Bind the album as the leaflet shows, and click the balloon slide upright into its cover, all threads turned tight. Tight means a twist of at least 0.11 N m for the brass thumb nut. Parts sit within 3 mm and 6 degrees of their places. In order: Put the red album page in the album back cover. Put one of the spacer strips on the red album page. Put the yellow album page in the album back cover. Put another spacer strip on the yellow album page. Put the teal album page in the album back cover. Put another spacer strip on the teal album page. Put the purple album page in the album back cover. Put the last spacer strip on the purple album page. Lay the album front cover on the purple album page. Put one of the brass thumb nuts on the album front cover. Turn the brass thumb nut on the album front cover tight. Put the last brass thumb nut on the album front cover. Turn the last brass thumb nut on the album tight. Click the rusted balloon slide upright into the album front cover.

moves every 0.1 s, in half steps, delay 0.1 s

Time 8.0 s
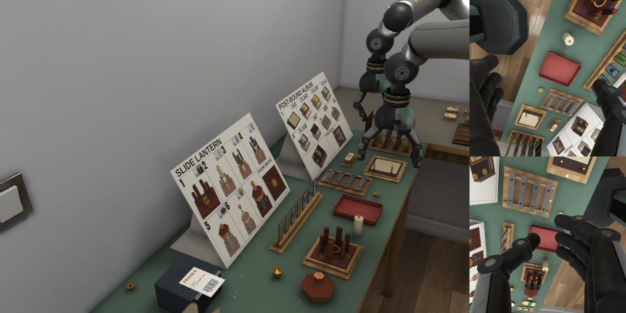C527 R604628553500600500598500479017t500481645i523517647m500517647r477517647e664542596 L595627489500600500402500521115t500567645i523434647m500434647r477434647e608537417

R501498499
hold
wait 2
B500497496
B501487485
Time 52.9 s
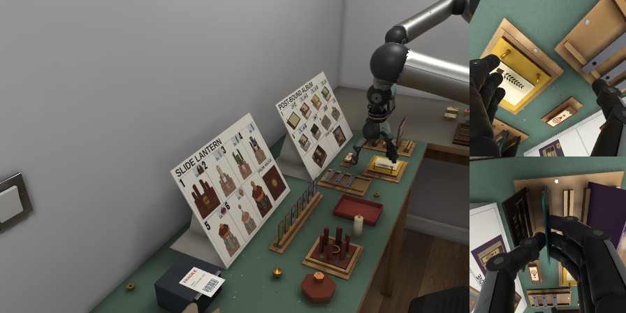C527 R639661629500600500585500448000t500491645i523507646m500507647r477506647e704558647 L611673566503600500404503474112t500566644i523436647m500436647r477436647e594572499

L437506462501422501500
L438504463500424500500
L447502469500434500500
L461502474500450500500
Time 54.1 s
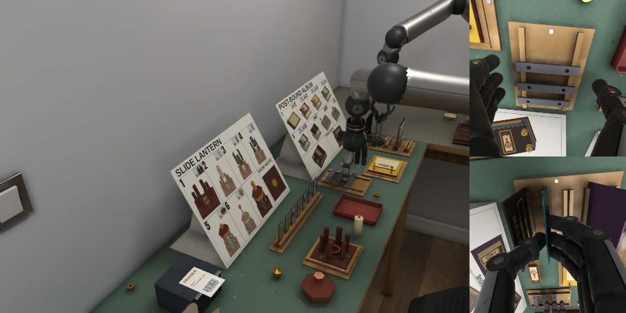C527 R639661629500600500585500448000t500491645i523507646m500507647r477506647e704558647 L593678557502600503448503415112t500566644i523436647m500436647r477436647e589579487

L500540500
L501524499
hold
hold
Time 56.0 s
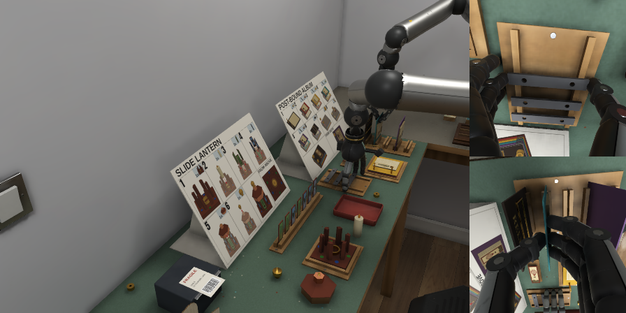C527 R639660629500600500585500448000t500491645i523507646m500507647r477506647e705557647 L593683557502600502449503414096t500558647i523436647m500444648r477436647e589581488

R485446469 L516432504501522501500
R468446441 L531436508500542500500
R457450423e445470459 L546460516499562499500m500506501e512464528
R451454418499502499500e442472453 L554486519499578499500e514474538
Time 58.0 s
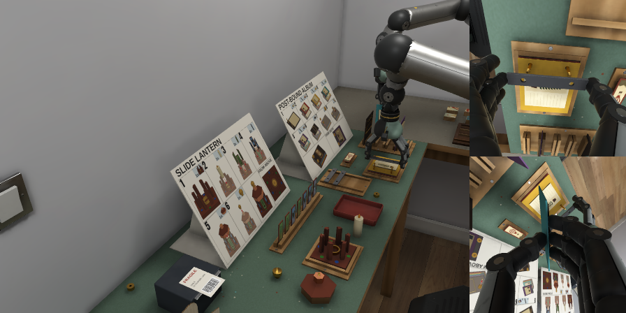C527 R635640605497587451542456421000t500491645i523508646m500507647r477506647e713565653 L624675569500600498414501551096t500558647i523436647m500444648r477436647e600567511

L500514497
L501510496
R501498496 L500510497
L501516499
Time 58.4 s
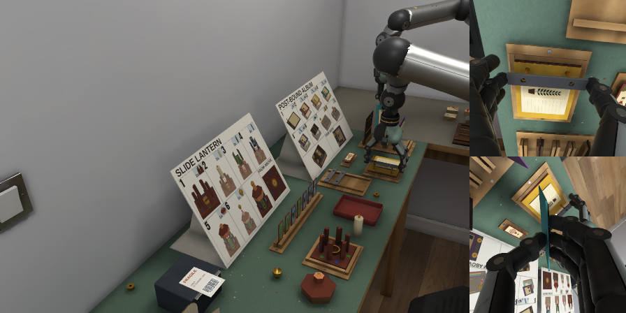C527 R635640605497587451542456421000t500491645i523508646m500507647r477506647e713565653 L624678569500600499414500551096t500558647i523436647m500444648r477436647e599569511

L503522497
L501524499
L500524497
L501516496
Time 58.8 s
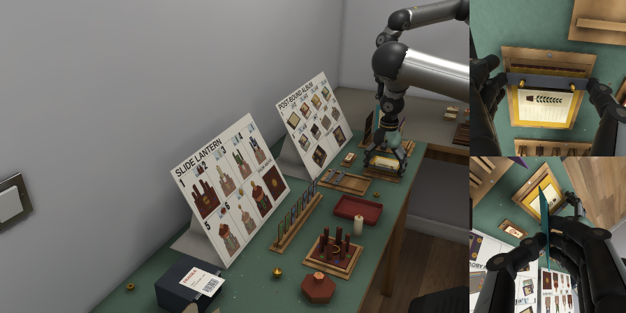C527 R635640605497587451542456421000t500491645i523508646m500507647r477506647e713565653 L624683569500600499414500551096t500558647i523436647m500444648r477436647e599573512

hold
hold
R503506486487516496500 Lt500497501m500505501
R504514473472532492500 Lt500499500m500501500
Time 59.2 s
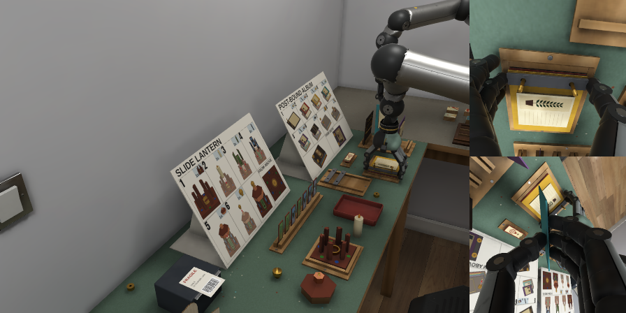C527 R635640604496585448538453420000t500491645i523508646m500507647r477506647e714567654 L624684569500600499414500551096t500558647i523436647m500444648r477436647e599573512

R505520469463542492500 Lt500501500m500499500
R504520467460544492500 Li500499500r500499500
R505522463459546491500 Lt500501500i500498500m500499500r500498500
R505522463459546491500 L500494497t500501500i500498500m500499500r500498500
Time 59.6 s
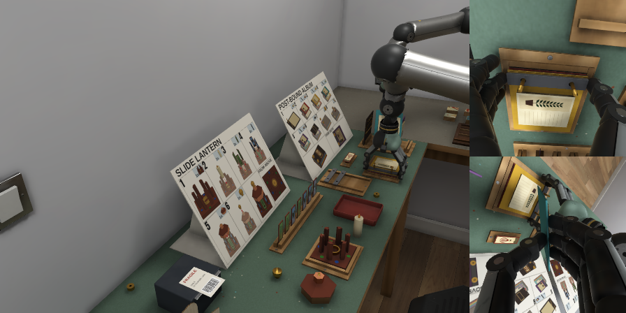C527 R636645597481568429509430429000t500491645i523508646m500507647r477506647e726582659 L624684569500600499414500551099t500559647i523435647m500442648r477435647e599573512

R505522463459546491500 L500470497t500503500i500497500m500497500r500497500
R505520463460546492500 L501442499i500499500r500499500
R505518463463544492500e557544499 L501420499510500496500t500505499m500496499
R506516467467538494500e548532496 L501410499520500488500t500504499i500501500m500496499r500501500
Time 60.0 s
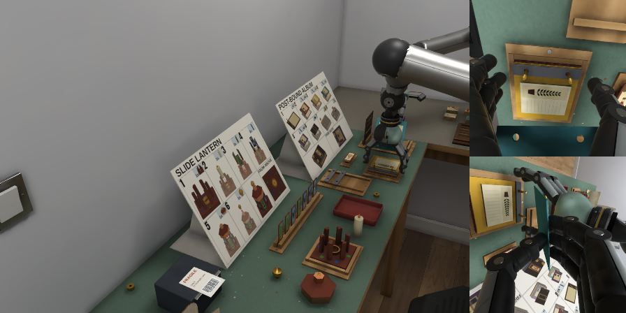C527 R636649589460549422483413454000t500491645i523508646m500507647r477506647e740594660 L624673570501600502414500551105t500562647i523433646m500439648r477433647e598567508

R504508479480522498500 L503424500531500480500t500504498i500501500m500496499
R501504490 L503440503540502475500t500504498m500497499e465506381
L502450504545502474500m500497499
L504454504545500474500
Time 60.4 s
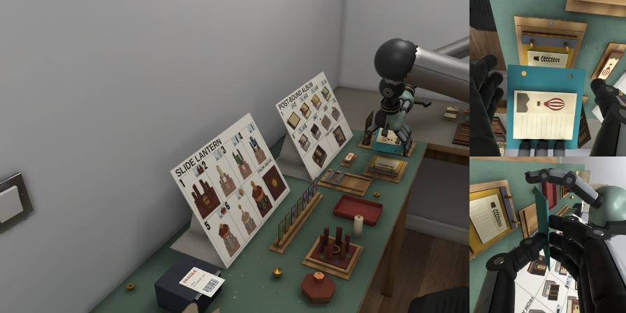C527 R636650587453542423478409464000t500491645i523508646m500507647r477506647e744597659 L625659571517594529414500551113t500566645i523434647m500435647r477434647e591566483

L506460503542500474500
L506466503536500477500t500501500
L503480500521500487500
hold
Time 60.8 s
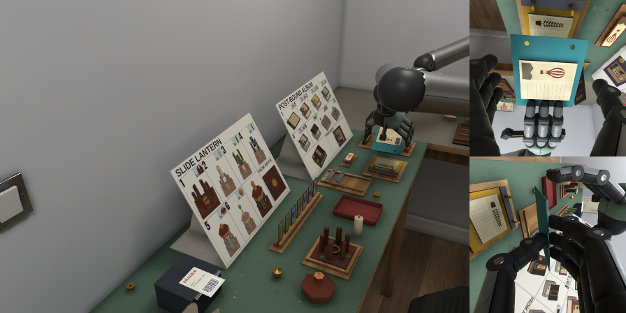C527 R636650587453542423478409464000t500491645i523508646m500507647r477506647e744597659 L626652572530581551414500551115t500567645i523434647m500434646r477434647e589575464

hold
hold
Rt500504499i500497499
hold
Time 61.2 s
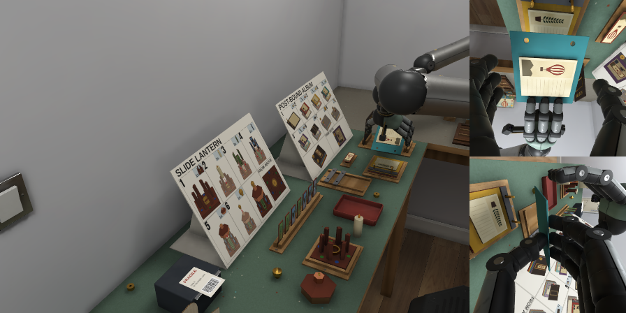C527 R636650587453542423478409464000t500491645i523508646m500507647r477506647e744597659 L626652573530581551414500551115t500568645i523434647m500434646r477434647e589575464

hold
R500498497 L503500497
hold
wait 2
R501498496 L504512501498502496500
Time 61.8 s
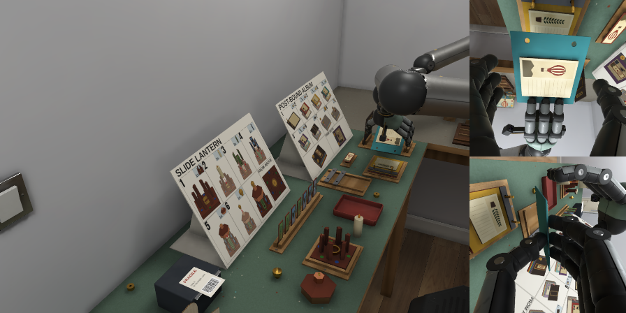C527 R636650587453542423478409464000t500491645i523508646m500507647r477506647e744597659 L626652572530581551414500551115t500568645i523434647m500434646r477434647e589575464

L506526506497504492500
L509530511497504494500
L510524513
L507514507
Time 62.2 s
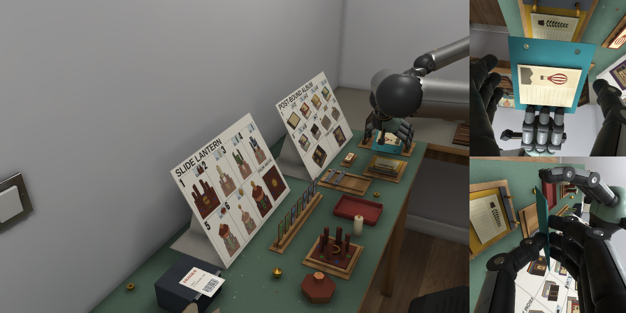C527 R636650587453542423478409464000t500491645i523508646m500507647r477506647e743597659 L628657574535580548416504553115t500568645i523434647m500434646r477434647e588579469

hold
hold
hold
hold
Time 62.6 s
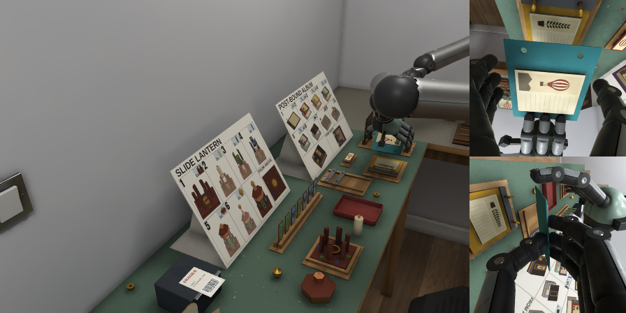C527 R636650586453542423478409464000t500491645i523508646m500507647r477506647e744597659 L628658575535580548416504553115t500568645i523434647m500434646r477434647e588579469

hold
L500498500
hold
hold
hold
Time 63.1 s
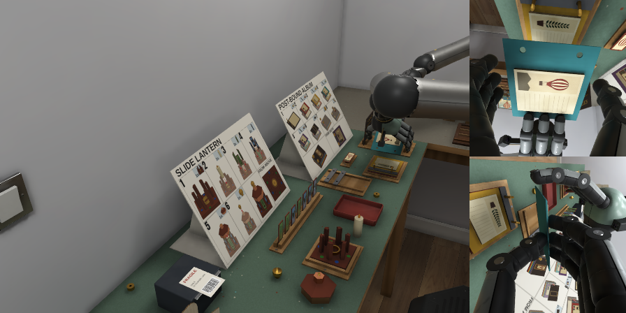C527 R636650587453542423478409464000t500491645i523508646m500507647r477506647e744597659 L628658575535580548415504553115t500567645i523434647m500434646r477434647e588579469

Lt500496500i500504500m500504500r500503500
Lt500493500i500507500m500507500r500507500
Lt500490500i500510500m500510500r500510500
Lt500490500i500511500m500505500r500511500
Li500505500m500505500r500505500
Lt500501500i500501500m500501500r500499500
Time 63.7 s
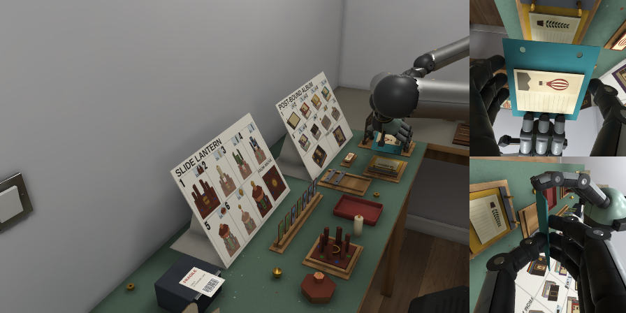C527 R636650587453542423478409464000t500491645i523508646m500507647r477506647e744597659 L628658575535580548415504553098t500559645i523444646m500443646r477444647e588579469

Lt500502501i500501501m500503501r500501501
Lt500498502i500504501m500503501r500504501
Lt500494502i500505501m500505501r500505501
Rm500497499r500498500 Lt500494501
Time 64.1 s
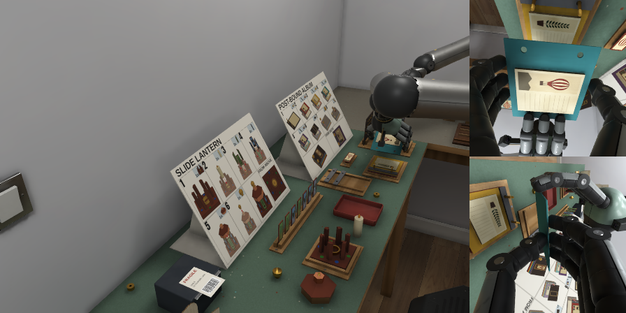C527 R636650587453542423478409464000t500491645i523508646m500507647r477506647e744597659 L628658575535580548416504553098t500560646i523445647m500445647r477444647e588579469

Lt500492500i500506500m500507500r500506500
hold
Li500506500r500506500
Lt500492501
Lm500505500
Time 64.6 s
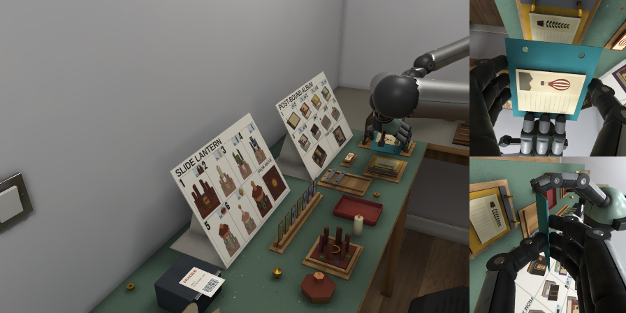C527 R636650587453542423478409464000t500491645i523508646m500507647r477506648e744597659 L628658575535580548416504553096t500560645i523447647m500446647r477446647e588579469

Rt500502499i500498499m500498499r500499499 Lt500491501
Rt500500499i500499500m500499500r500500501
R503498500t500499500i500501500m500501500r500501500
Rt500499500r500501500
R501498499t500499500i500502500m500502500r500501500
Rt500498500r500502500
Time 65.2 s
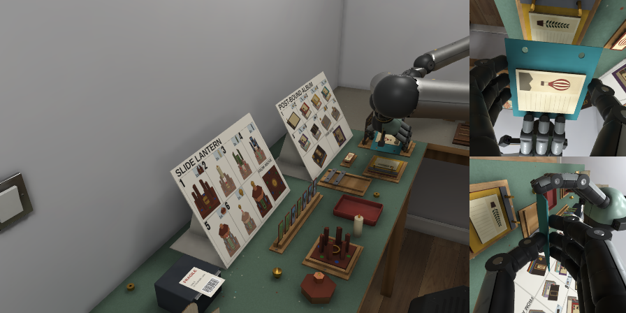C527 R636650587453542423478409464001t500489645i523509646m500508647r477507648e744597659 L628658575534580548416504553096t500560645i523447647m500446647r477446647e588579469

Rt500495500i500505500m500505500r500505500
Rt500492500i500508500m500508500r500510499
hold
Rt500496500i500504500
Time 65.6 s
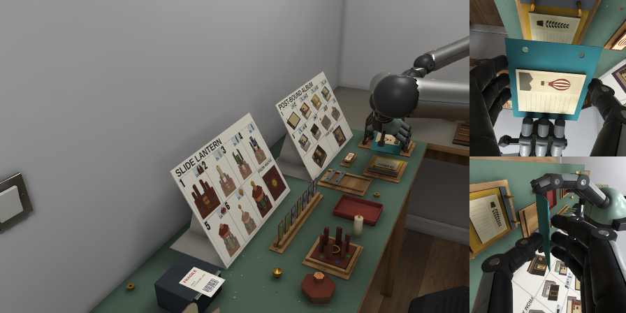C527 R636650587453542423478409464014t500483645i523516646m500515647r477514647e744597659 L628658575535580548415504553096t500560645i523447647m500446647r477446647e588579469

hold
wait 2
R501498499
R509492508 L500504494496500502500
R519482526 L497516492489500506500
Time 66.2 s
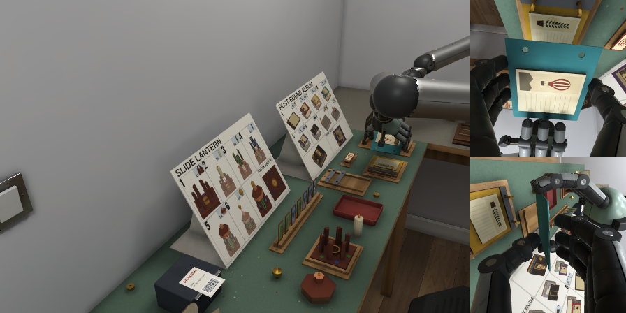C527 R636650587453542422478409464017t500482645i523517647m500517647r477517647e745596659 L628658575534581548415504553096t500560645i523447647m500446647r477446647e588579470

R528474543509490503500 L501524496481500515500e504474554
R531470549524472507500 L507524507471500522500e513458596
R529470547537458508500 L510522515465500525500e525456624
R522472541544450509500 L512524517464498526500e537464632
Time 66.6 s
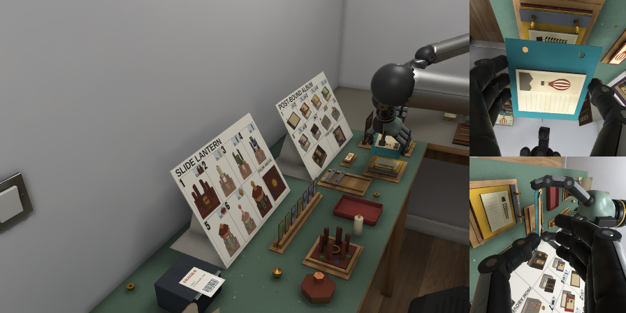C527 R642645597462550422487414451017t500482645i523517647m500517647r477517647e746590659 L628664575524591533415504553096t500560645i523447647m500446647r477446647e591572488

R519474532547448509500 L513524515464498526500e547468631
R519476529548444510500 L513524515464500526500
R520482528548444510500 L512526511468500522500
R522488526548446510500 L510530507479500516500
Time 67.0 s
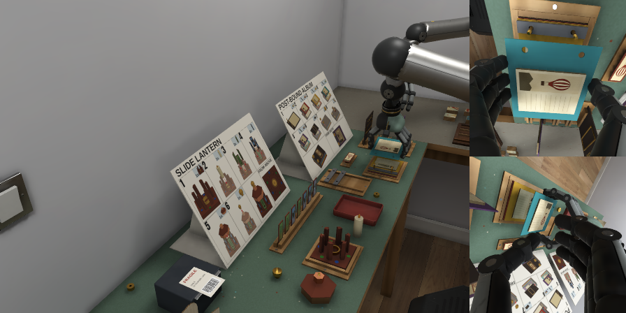C527 R647641605485573433518435426017t500482645i523517647m500517647r477517647e734579659 L631670579506600507414502551096t500560645i523447647m500446647r477446647e602567514

R520498525550446509500e440434484 L506524503489500509500
R519506524550446509500e446430479
R519514524550446509500e457428476
R520518525548446510500e467428471 L501500496
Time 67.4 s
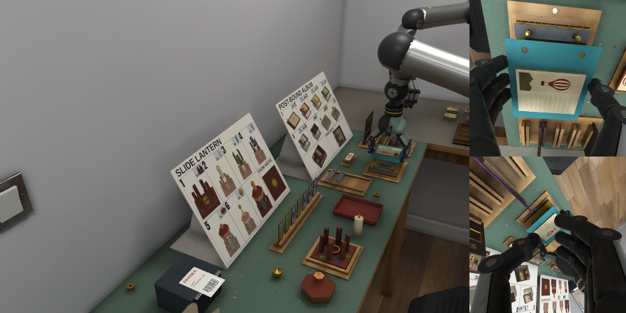C527 R652642612500591460552466422017t500482645i523517647m500517647r477517647e724565655 L631674580501600499414501551096t500560645i523447647m500446647r477446647e605568519

R522520526548446510500e473442474
R522524524547448512500e477464481
R516532518538458509500
R510540510521476504500
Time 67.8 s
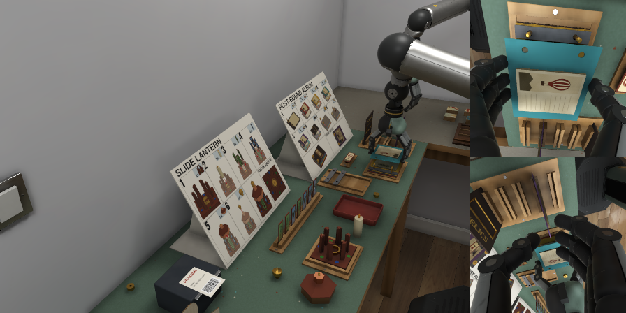C527 R656648619501600493582495442017t500482645i523517647m500517647r477517647e720556651 L631674580501600499414501551096t500560645i523447647m500446647r477446647e605568520

R506534503510492501500
R501516499
hold
hold
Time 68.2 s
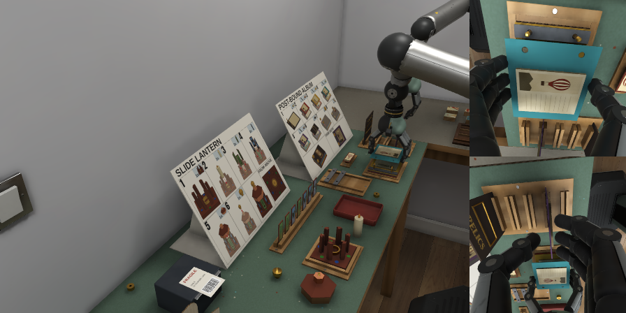C527 R657654620500600500585500448017t500482645i523517647m500517647r477517647e719557652 L631674580501600499414501551096t500560645i523447647m500446647r477446647e605568520

hold
hold
hold
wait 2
R496512493500498500500 L495504487
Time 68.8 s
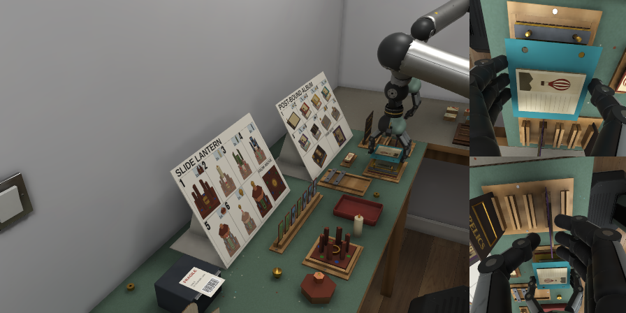C527 R657654620500600500585500448017t500482645i523517647m500517647r477517647e719557652 L631674580501600499414501551096t500560645i523447647m500446647r477446647e605568520

R491528492 L492510479500500503500
R493536493 L494512483
R498532496 L496512493
R503518497 L500510497
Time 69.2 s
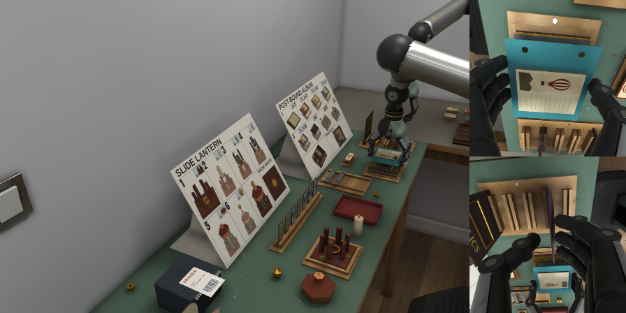C527 R655660619500600500586500448017t500482645i523517647m500517647r477517647e715561652 L630676577500600499414500551096t500560645i523447647m500446647r477446647e604569518

R503506497 L503510497
L503512497
L500518497
L500524497
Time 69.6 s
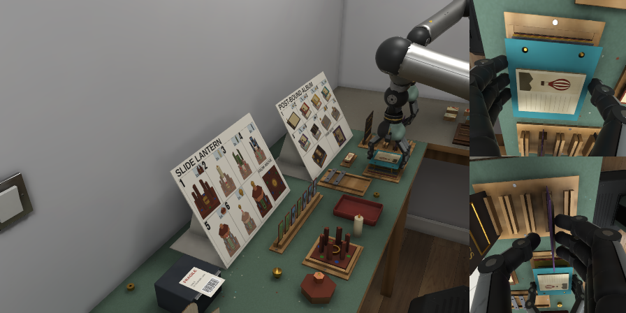C527 R656661619500600500586500448017t500482645i523517647m500517647r477517647e715561652 L630679577500600499414500551096t500560645i523447647m500446647r477446647e604572519

L501524499
L501514499
hold
hold
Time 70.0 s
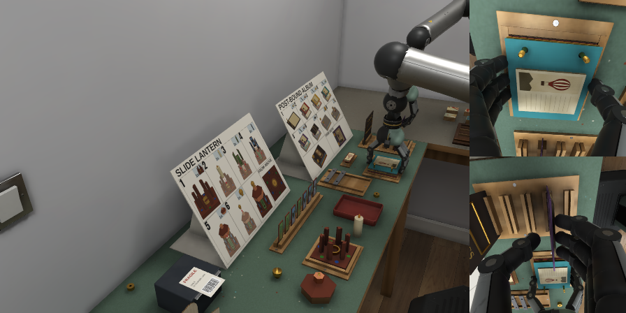C527 R655661619500600500586500448017t500482645i523517647m500517647r477517647e715561652 L630684577500600499414500551096t500560645i523447647m500446647r477446647e603574520

hold
hold
Rt500504500i500497500m500495500r500496500 Lt500496500i500502500m500503500r500502500
Rt500506500i500495500m500494500r500494500 L500496497t500501500i500500501m500500501r500500501
Rm500494500 Li500499500m500499500r500499500
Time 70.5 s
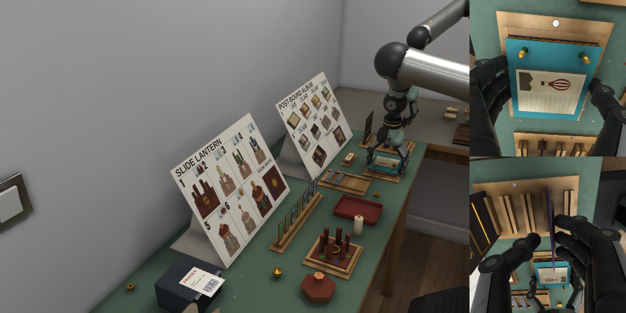C527 R655661619500600500586500448012t500484645i523515647m500514647r477515647e715561652 L630684577500600499414500551097t500561645i523446647m500446647r477446647e603574520

Rt500506500i500495500m500494500r500494500 L500496497m500499500r500499500
Rt500506500i500495500m500494500r500494500 L503496497t500500501i500499500m500499500r500499500
Rt500506499i500495500m500494499r500494499 L501492499t500501500i500498500m500498500r500498500
Rt500506499i500495500r500494499 L501474499t500505500i500495500m500495500r500495500
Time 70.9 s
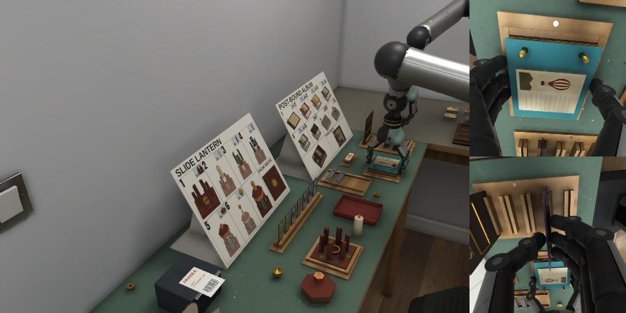C527 R655661619500600500586500448000t500490645i523509647m500508647r477508647e715561652 L630683577500600499414500551100t500562645i523445647m500444647r477444647e603573520

Rt500501499i500495500m500498499 L496454496500496500500t500506500i500492500m500491500r500492500
Rt500503499i500499500m500497499r500498500 L480446489500478500500t500504500m500493500e492466473
Rt500505498i500499499m500496499r500498499 L457454481500458500500t500501500
Ri500500499 L439474477501440499500
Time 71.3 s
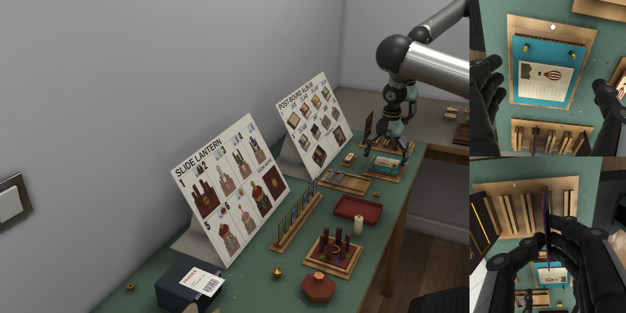C527 R656661619500600500586500448000t500490645i523507647m500507647r477507647e715561652 L625673575500600499407500537112t500567645i523437647m500437647r477437647e602568514

Rt500506498i500499499r500498499 L426494473501426499500i500499500
Rr500497499 L422504469501420499500
L422506469501422499500
L422506469500422500500t500499500e478520457
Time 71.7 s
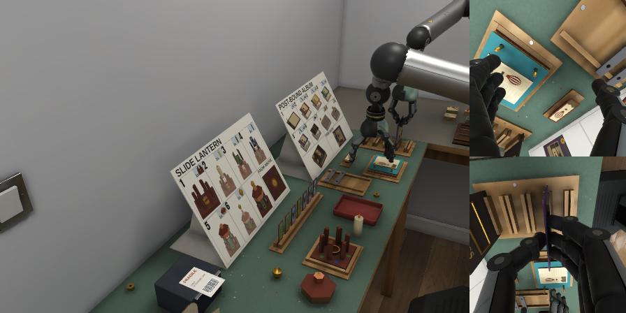C527 R655661619500600500586500448000t500491645i523508647m500507647r477507647e715561652 L608673570502600501402502480112t500566645i523437647m500437647r477437647e595572502

L423506471500422500500e482518461
L423504471501422499500e485518464
L424504472501424499500
L436504475500436500500
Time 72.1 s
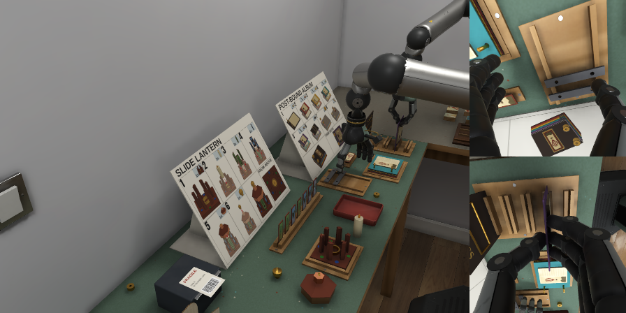C527 R656661619500600500586500448000t500491645i523508647m500507647r477507647e715561652 L592674564502600502429503429111t500565645i523436647m500437647r477437647e591576494

L450502480500450500500
L476500491500472500500
hold
hold
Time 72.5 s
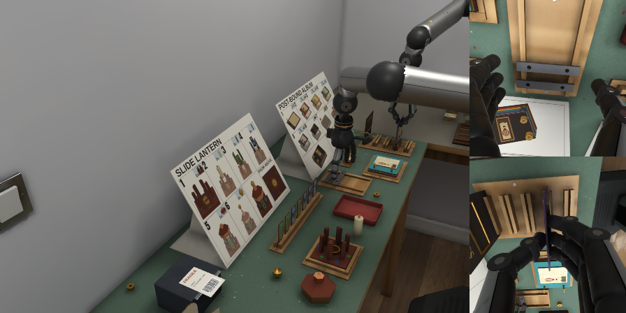C527 R655661619500600500586500448000t500491645i523508647m500507647r477507647e715561652 L585675562502600502449503414111t500565645i523436647m500437647r477437647e590578491

hold
L501520499
L500542500501500501500
L500548500
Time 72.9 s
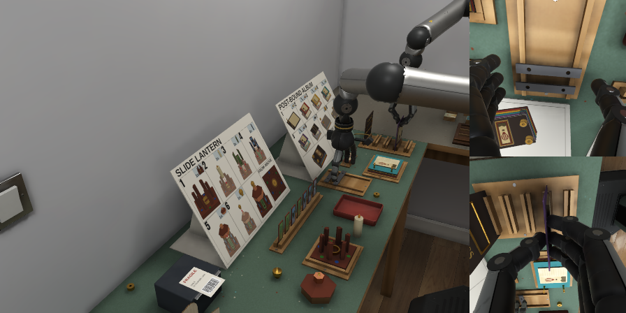C527 R656661619500600500586500448000t500491645i523508647m500507647r477507647e715561652 L585680562502600502449503414111t500565645i523436647m500437647r477437647e590580492

L500540500
L501522499
hold
hold
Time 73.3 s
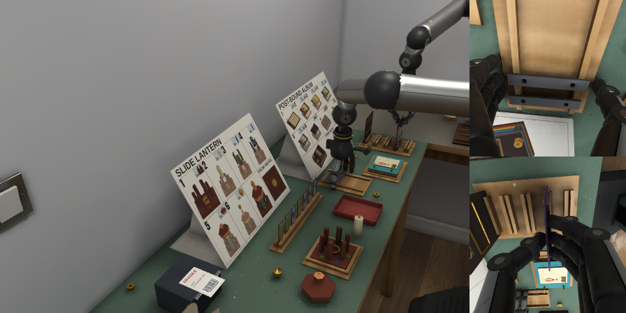C527 R655661619500600500586500448000t500491645i523508647m500507647r477507647e715561652 L585685562501600503449503414111t500565645i523436647m500437647r477437647e590584493

L501498499m500503500
Lt500494501m500506501
Lm500506501
Lt500493501m500506501
Lt500491502m500506501
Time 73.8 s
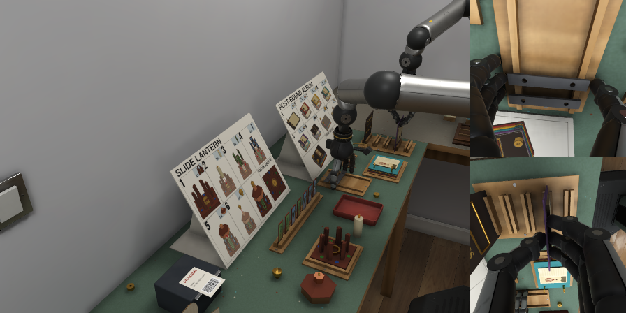C527 R655661619500600500586500448000t500491645i523508647m500507647r477507647e715561652 L585685562501600503449503414102t500562646i523436647m500443648r477437647e590584493

Lt500491502m500506501
Lt500491502
Lm500506501
hold
Lt500494501
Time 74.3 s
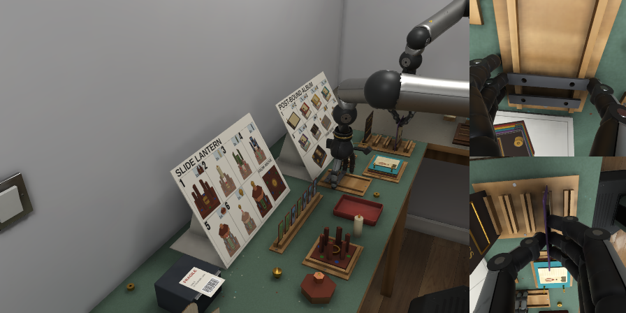C527 R655661619500600500586500448000t500491645i523508647m500507647r477507647e715561652 L585685562501600502449502414096t500559647i523436647m500444648r477437647e590584493

Lt500495501
hold
R500494497 L501496499
R500476497 L501474499
R498456493 L504448498501504499500e503466497
R485446469 L520434500500522500500
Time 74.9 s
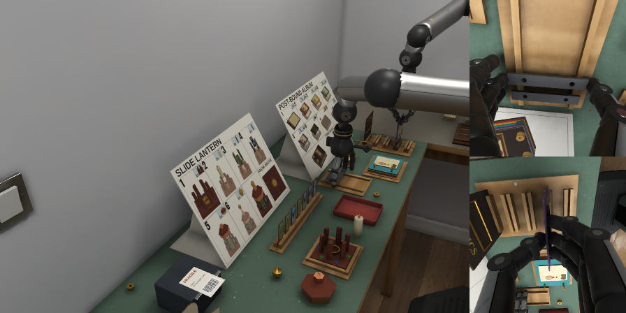C527 R655657619500600500586500448000t500491645i523508647m500507647r477507647e716559652 L585680562501600503448503415096t500558647i523436647m500444648r477437647e590580492

R469446443e457460470 L540436502500542500500
R457450423m500495498e437460459 L557460507500562500500
R451454418499502499500e433466458 L567486511500576500500
R456460427490510499500e448480467 L572498511500584500500
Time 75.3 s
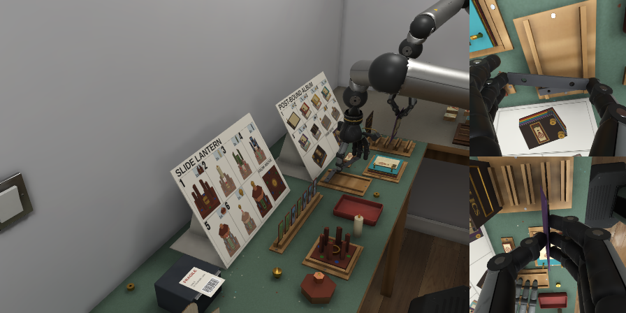C527 R647646604500600500585500448000t500491645i523508647m500507647r477506647e705551644 L596671564502600502417503445096t500558647i523436647m500444648r477437647e592572494

R466464446482520496500 L575498511500584500500
R487476476470532494500 L577498512499582499500
R500488500462544491500 L577498515499584499500
R507496515459548491500 L575500514500582500500e519480538
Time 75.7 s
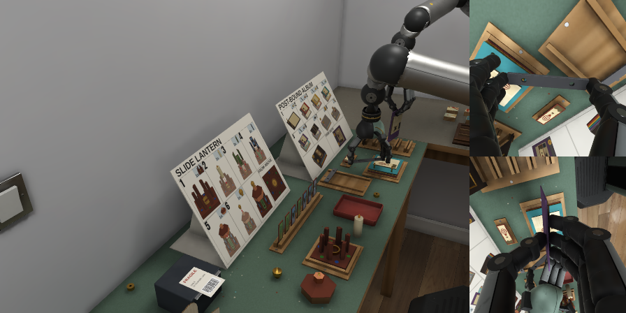C527 R642641597503598480571484431000t500491645i523508647m500507647r477506647e705554646 L612671567503600500400503506096t500558647i523436647m500444648r477436647e595569501

R510496515459546491500 L571500510501578499500
R509494511460542492500 L554502507501560499500
R506496508467536494500 L535506503500540500500
R504498504482520496500 L517506500500520500500
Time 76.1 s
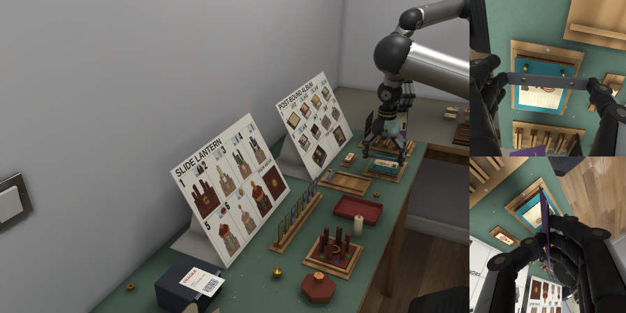C527 R644640600498588453545459421000t500491645i523508647m500507647r477506647e718565654 L624672569502600499413502549096t500558647i523436647m500444648r477436647e599566508

R501498499
hold
hold
hold
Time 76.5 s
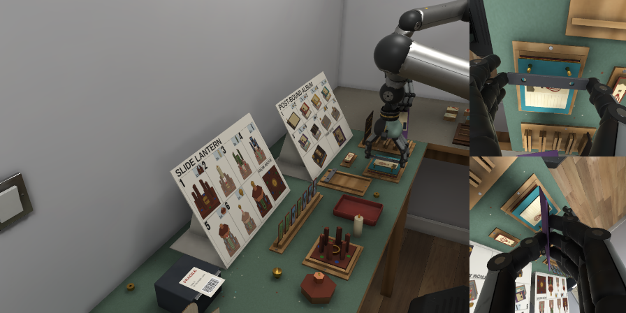C527 R643640600497587450543456421000t500491645i523508647m500507647r477506647e719566655 L624672569502600499415503552096t500558647i523436647m500444648r477436647e599566508

hold
hold
R503500497
hold
R503498497
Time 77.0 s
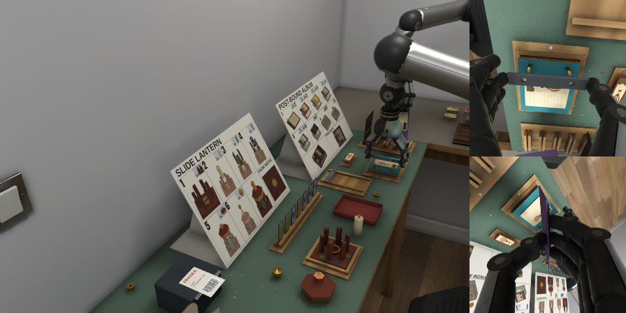C527 R644640600497587451543456421000t500491645i523508647m500507647r477506647e720566655 L624672569502600499415503552096t500558647i523436647m500444648r477436647e599566508

hold
hold
L501510499
L501520499500500503500
L499520499
